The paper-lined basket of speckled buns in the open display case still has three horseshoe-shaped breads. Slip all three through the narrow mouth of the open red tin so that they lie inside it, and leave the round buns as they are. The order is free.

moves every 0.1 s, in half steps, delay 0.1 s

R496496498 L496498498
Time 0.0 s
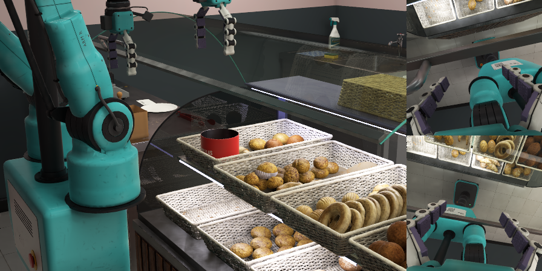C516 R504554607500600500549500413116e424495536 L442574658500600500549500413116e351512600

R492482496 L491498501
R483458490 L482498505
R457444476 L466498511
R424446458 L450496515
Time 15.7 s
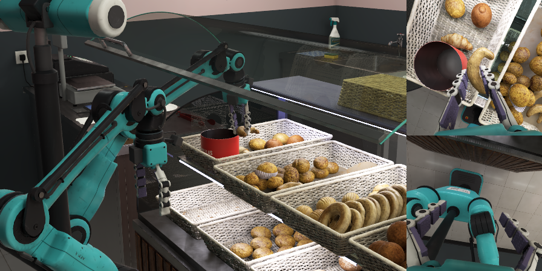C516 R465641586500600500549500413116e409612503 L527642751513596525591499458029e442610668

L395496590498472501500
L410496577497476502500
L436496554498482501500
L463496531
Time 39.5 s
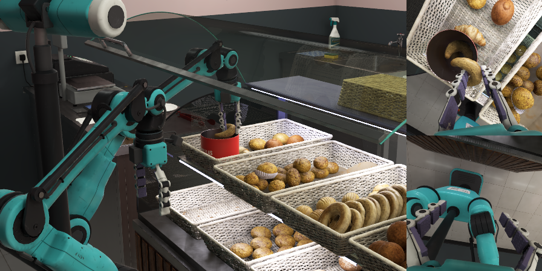C516 R465641586500600500549500413116e409612503 L517642756507597522597499474032e440610670

L465496568507516500500
L479496536504510499500
hold
hold
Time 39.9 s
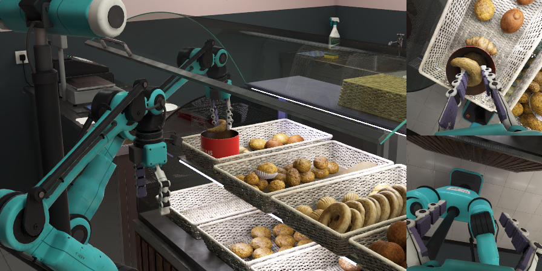C516 R465641586500600500549500413116e409612503 L511642767509597524594499465032e440614677

hold
L499496498
L499500498
L499516498501500502500
L498536497
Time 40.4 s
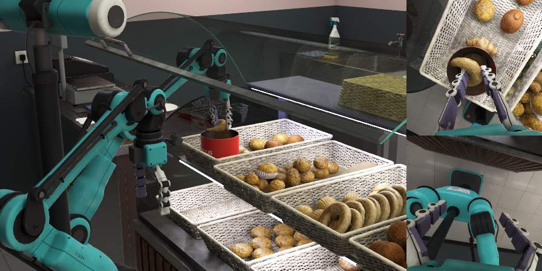C516 R465641586500600500549500413116e410612503 L511642767510597524594499465032e439613677

L499552496
L497560495
L498556497
L498550497
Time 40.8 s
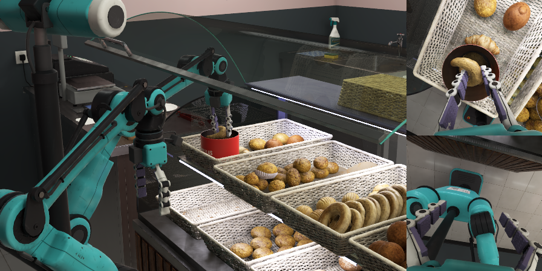C516 R465641586500600500549500413116e410612503 L511648767509597525594500465032e436609673

L498540497
L498534497
L498522497
hold
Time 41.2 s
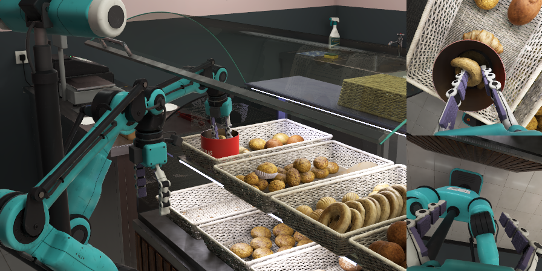C516 R465641586500600500549500413116e410612503 L511657767509596525594500465032e435607671

hold
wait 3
L501496497
L502496496
hold
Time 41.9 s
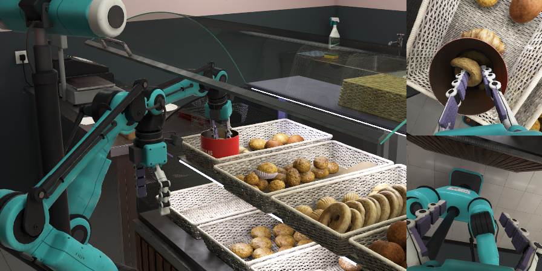C516 R465641586500600500549500413116e410612503 L511659767509597524594500465032e435607671

hold
hold
L499496498500500500513
hold
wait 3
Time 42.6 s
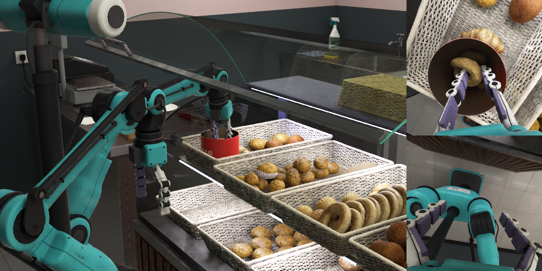C516 R465641586500600500549500413116e410612503 L511659767509597524594500465032e435608671

hold
hold
hold
L498492497
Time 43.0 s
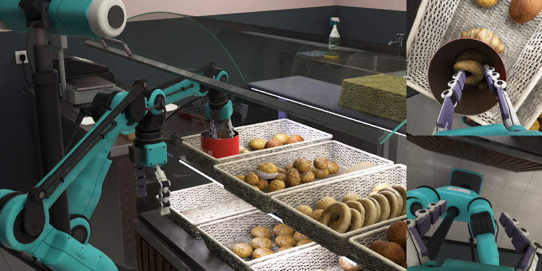C516 R465641586500600500549500413116e410612503 L511659767509597524594500465045e435608671

L498474497
L498450497
L499422498
L495404493498500501500
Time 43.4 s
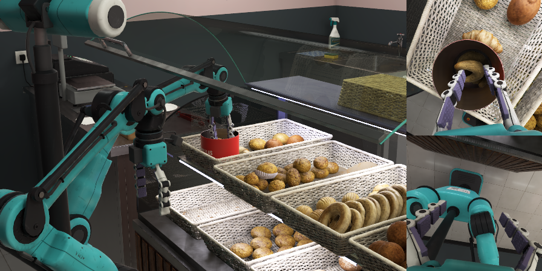C516 R465641586500600500549500413116e410612503 L511655767509597524594500465045e435608672

L481408476495500506500
L464424455488500511500
L444450429481500515500
L430468413475500520500
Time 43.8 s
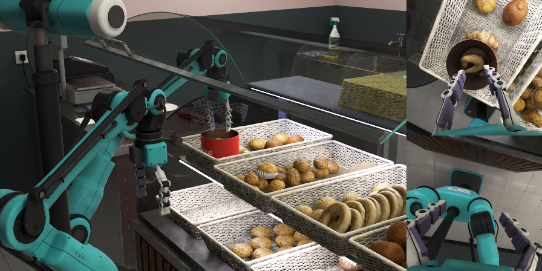C516 R465641586500600500549500413116e410612503 L508641763505598520594502465045e438611675

L420480402473500524500
L420484402471500525500
L431488414474500523500
L445490431478500518500
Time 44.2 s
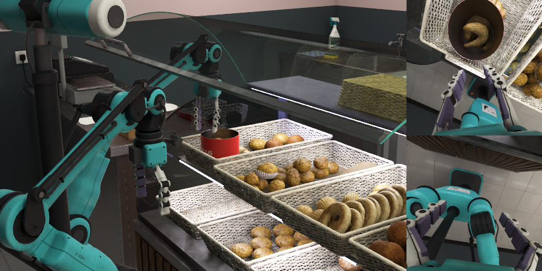C516 R465641586500600500549500413116e410612503 L496638748493600506593509464045e433606669

L465492456
L481494476492500506500
hold
hold
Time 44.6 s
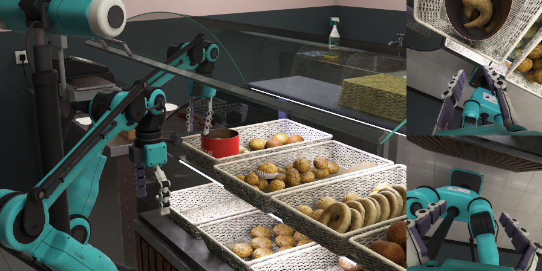C516 R465641586500600500549500413116e410612503 L490637741487599499592511464045e431603666

hold
hold
hold
hold
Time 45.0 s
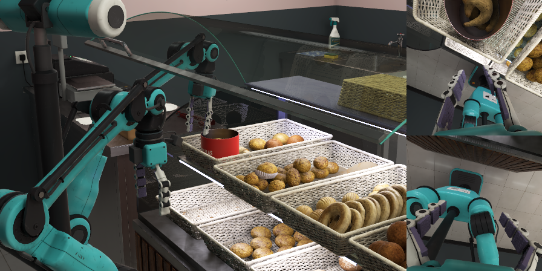C516 R465641586500600500549500413116e410612503 L490637741487599498592511464045e431603666

hold
hold
hold
hold
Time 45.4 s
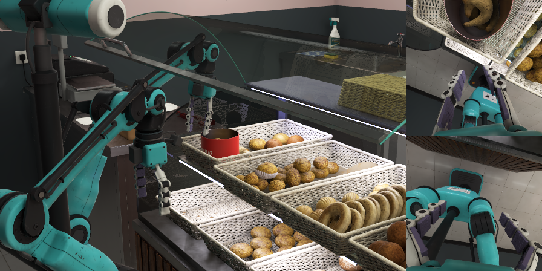C516 R465641586500600500549500413116e410612503 L490637741487599498592512464045e431603666

done
